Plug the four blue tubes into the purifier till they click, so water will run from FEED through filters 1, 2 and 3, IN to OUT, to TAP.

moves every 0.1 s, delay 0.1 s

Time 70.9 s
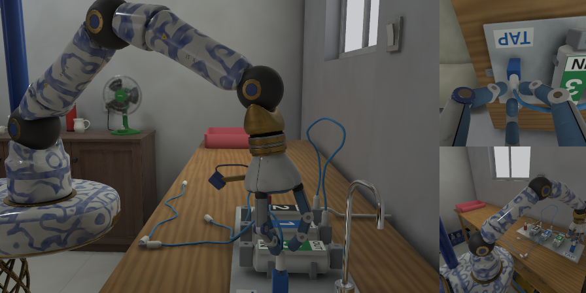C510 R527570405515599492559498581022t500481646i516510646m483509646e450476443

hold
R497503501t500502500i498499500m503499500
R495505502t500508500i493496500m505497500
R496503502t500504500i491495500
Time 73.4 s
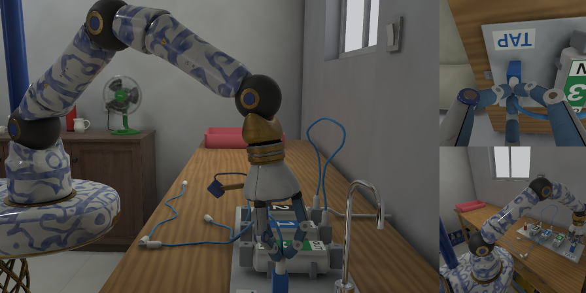C510 R527573404515598492559497581010t500487645i511505645m488506645e450477442

R496495496500501500500i504503501
R493492491
R489490487500502501500
R484487484500503502500
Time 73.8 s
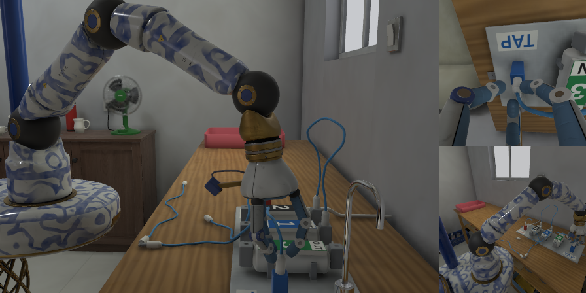C510 R526571402515598492560497580024t500480647i517510647m483510646e449476442

R481486485500506503500
R477485491500510504500
R475484501500515506500
R473482513501520508500
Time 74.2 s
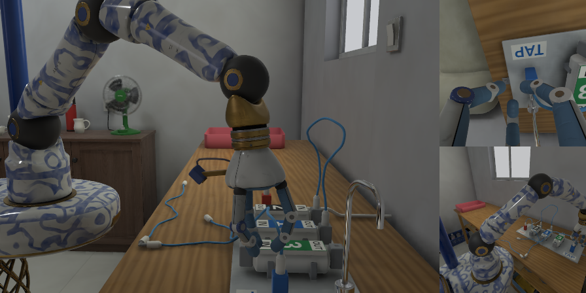C510 R518565396511599491567500574024t500480647i517510647m482510646e445472442

R473481523501524510500
R476484531500526511500
R479487536500528512500
R482491540501528513500
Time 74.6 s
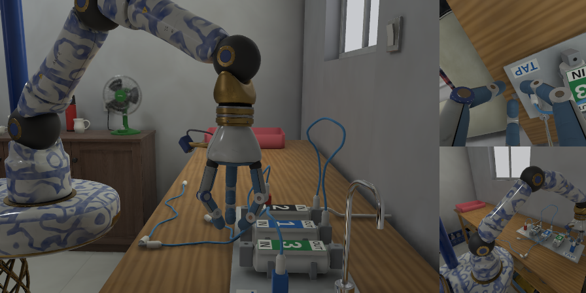C510 R506558405495599490587509549024t500480647i517510647m482510646e443466450

R485494543501528513500
R489498545501529512500
R491500547501529512500
R491501548502528512500
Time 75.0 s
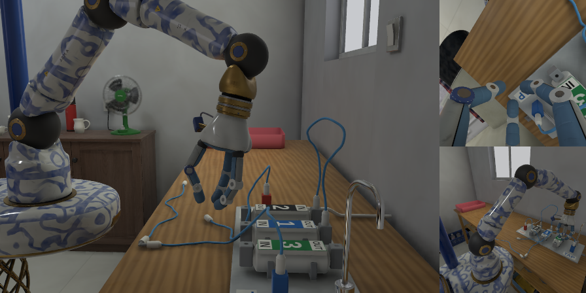C510 R499555422475597497596525511024t500480647i517510647m482510646e445465458

R491501548503528512500
R492503548505528511500
R494506548506527510500
R496512548508527509500
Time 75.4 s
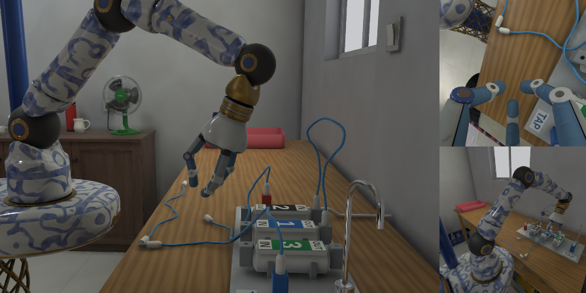C510 R494555442461591513588541474024t500480647i518510647m482510646e448466463

R499517548509527508500
R501522547510527508500
R503525547510527508500
R504527547510528508500
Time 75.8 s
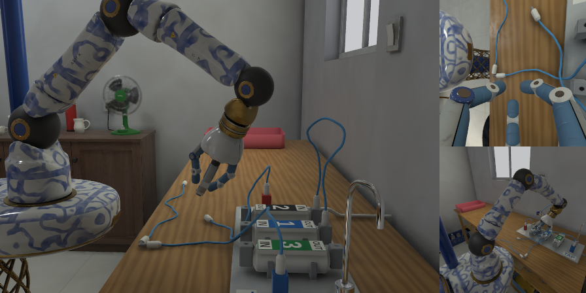C510 R492561463460583539566555449024t500480647i518510647m482510646e451468464

R504528546510528507500
R504529542510527507500
R503529536509525506500
R502527527507521505500
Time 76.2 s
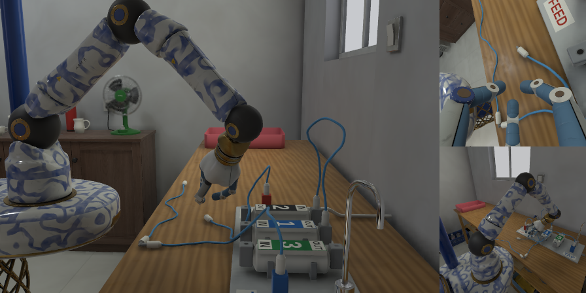C510 R493573482471572563536569437024t500480647i518510647m482510646e455472464

R501523519506517504500
R501517511504511503500
R500512504502506501500
R500506501501503500500
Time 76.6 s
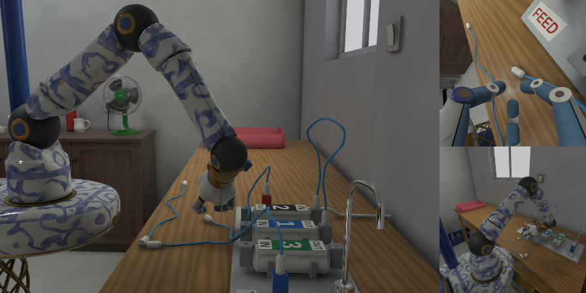C510 R494582491483565574515576437024t500480647i518510647m482510646e458476462

hold
hold
R500502505500499500500
R499505510500498500500
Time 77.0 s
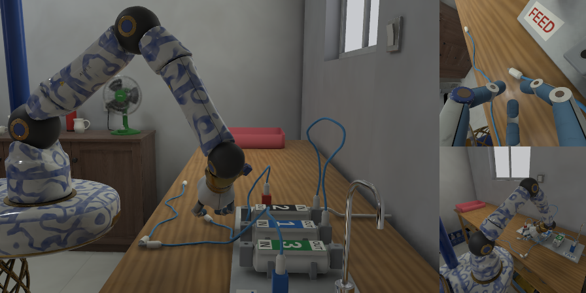C510 R494583491484564575513577437024t500480647i518510647m482510646e458477461

R499509517500497500500
R498513522500496500500
R498515522500496500500
R499515518500497499500
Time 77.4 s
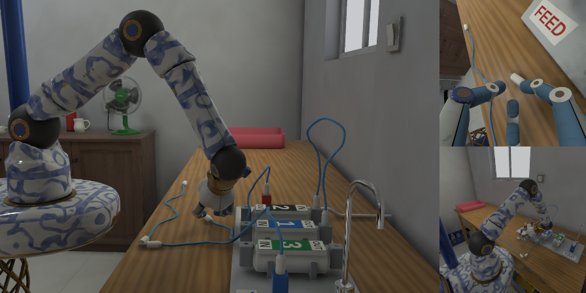C510 R493587498481564574515577438024t500480647i518510647m482510646e460479464

R499513511
R499512505
R499509501
R500506500
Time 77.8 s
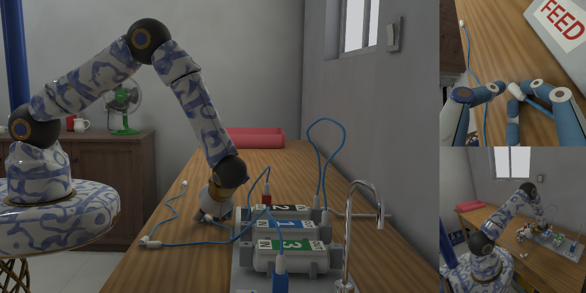C510 R493593503479564574518577438024t500480647i518510647m482510646e463483465

Ri500501500
Rm500502501
Rm501503501
Ri500504501m501504501
Ri490497501m510497501
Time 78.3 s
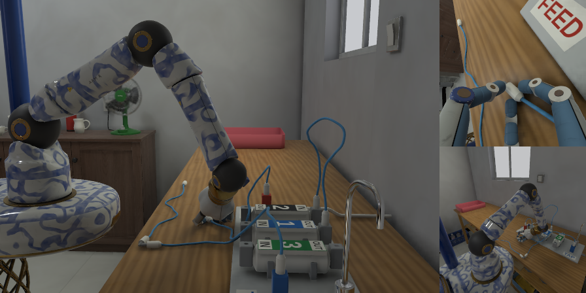C510 R493594503480564574518577438022t500480647i517507646m483507646e464484465

Ri478491492m522491491
Ri480492491m520492491
Ri483496491m518496491
Ri484499493m518499492
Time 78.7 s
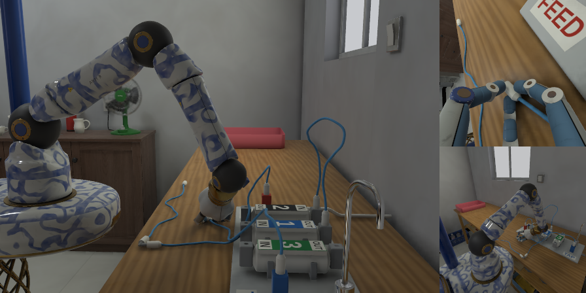C510 R493595503480564574518577438015t500480647i513502646m487502646e464484465

hold
hold
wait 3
Ri481495489m520495488
Ri480495488m521495487
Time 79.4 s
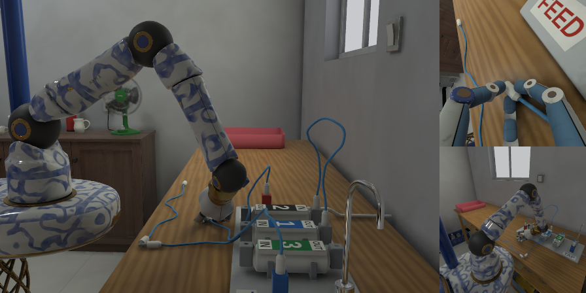C510 R493595503480564574518577438015t500480647i513503647m487502646e464484465

Rm521495488
Ri480497490m521498489
hold
hold
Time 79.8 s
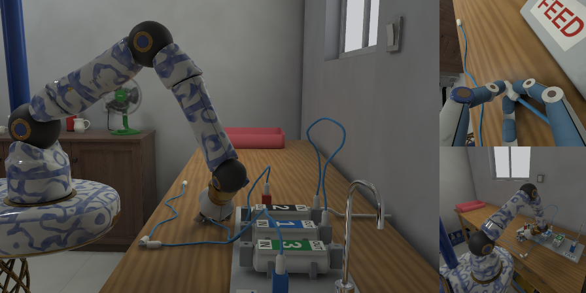C510 R493595503480564574518577438015t500480647i513501645m487500645e464484465

hold
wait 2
R500497500499500500500
R500492500498500500500
R500485499495500499500
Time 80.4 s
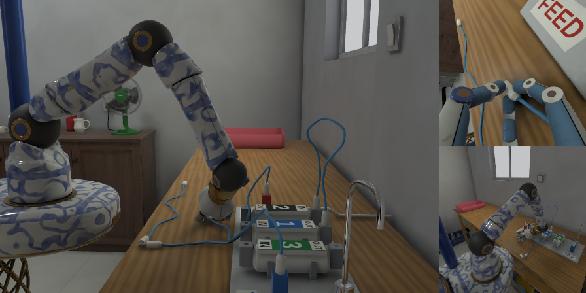C510 R493594503480565573518576438015t500480647i513501646m487500645e464483465

R502478496493501498500
R504469490489501498500
R506461485486501497500
R509455479483502496500
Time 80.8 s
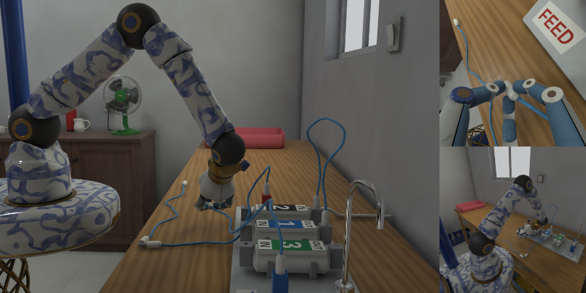C510 R494583500483574565519567428015t500480647i513501646m487500645e457474469

R512454474482503496500
R515454470481502496500
R517457468481502496500
R520463464480503496500
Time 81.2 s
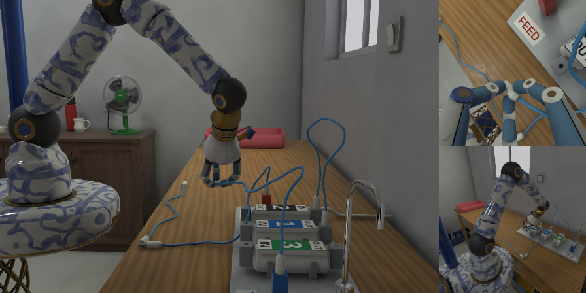C510 R500564488491589544521545413015t500480647i513501646m487500645e443461475

R522471461480503496500
R526479457480502496500
R529486454480502496500
R532491452480503496500e515511508
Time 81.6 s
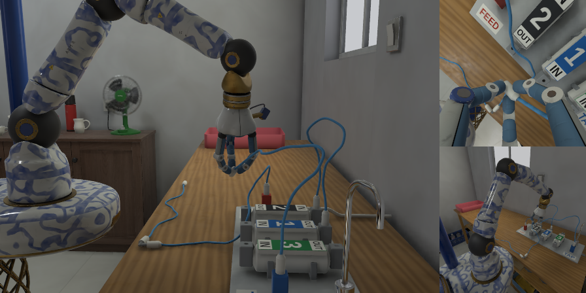C510 R511553471498598518519518404015t500480647i513501646m487500645e439458478

R533494452480503495500
R533497455479502495500
R534501458479502495500
R537507464479502495500
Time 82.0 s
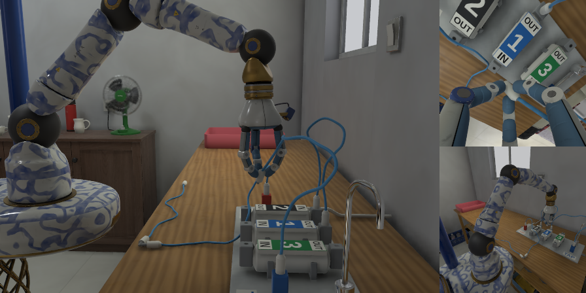C510 R525551451505599490516489402015t500480647i513501646m487500645e446463481

R538513470479502495500
R539518475479502495500
R540523480478502495500
R538525484479502495500
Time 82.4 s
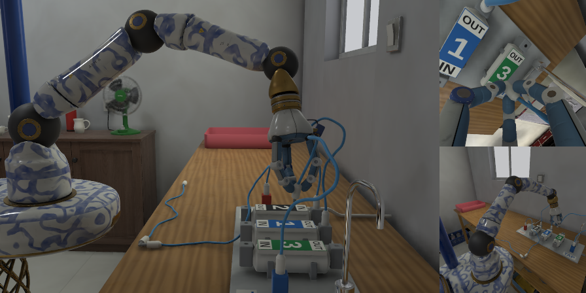C510 R541556438511592462511460409015t500480647i513501646m487500645e458475485

R534525487481502495500
R527522490484501495500
R520519494487501496500
R511514496491500498500
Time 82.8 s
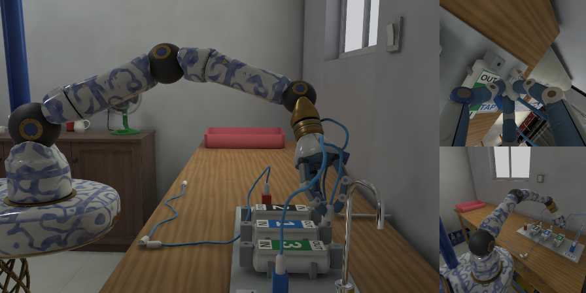C510 R555565433516578440504439421015t500480647i513501646m487500645e468493491

R505510498495500499500
R501506499497500499500
hold
hold
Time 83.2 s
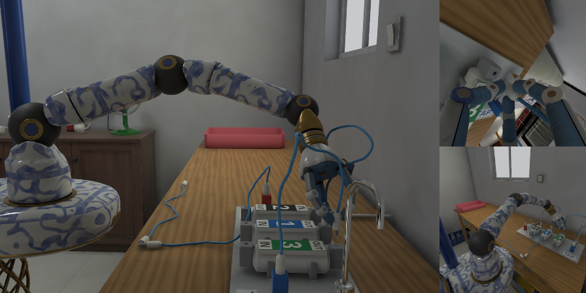C510 R557568432517574435503433426015t500480647i513501646m487500645e471500493

R500500500
hold
hold
hold
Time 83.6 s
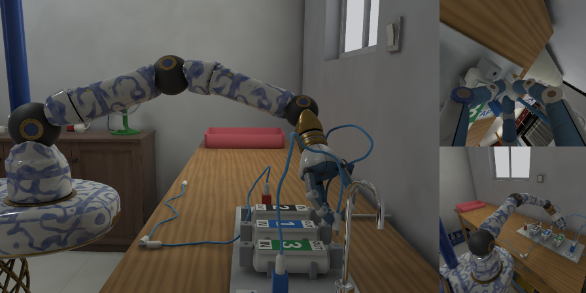C510 R557568432517574434503433426015t500480647i513501646m487500645e471500493

hold
hold
R501504500
R501507501500500501500
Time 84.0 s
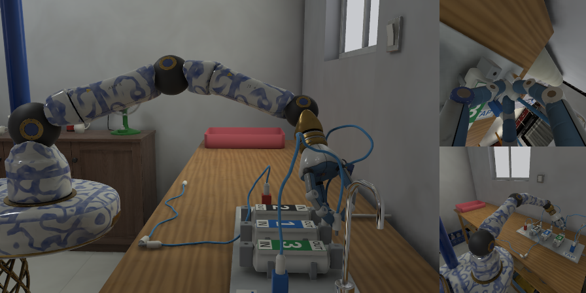C510 R557568432517574435503433426015t500480647i513501646m487500645e471500493

R502509502
R502508501499500501500
R500507499
R498506497
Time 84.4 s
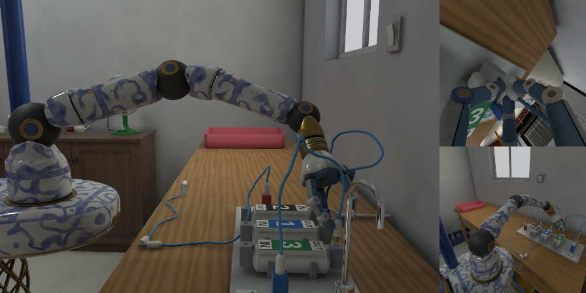C510 R557572432516573434504433426015t500480647i513501646m487500645e472503493

R498505496
R498504496
R499504498
R500506501
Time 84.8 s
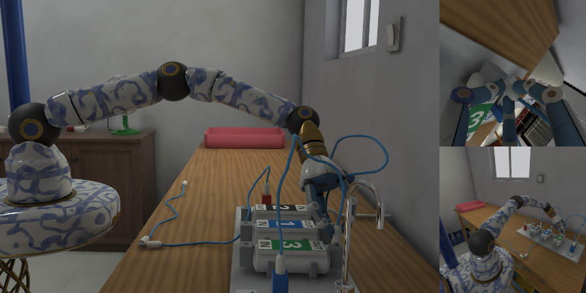C510 R557574431516573434504433426015t500480647i513501646m487500645e472504493

R501508502
R501508501
R500507500
hold
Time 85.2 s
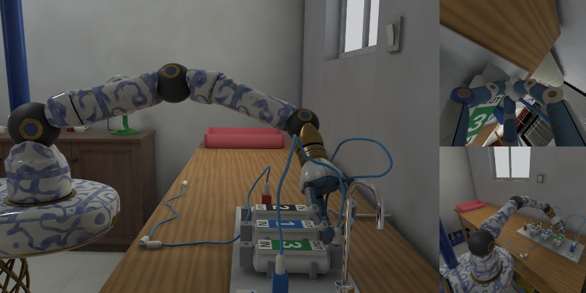C510 R557576432516573434504432426015t500480647i513503646m487502645e472505493

hold
hold
hold
hold
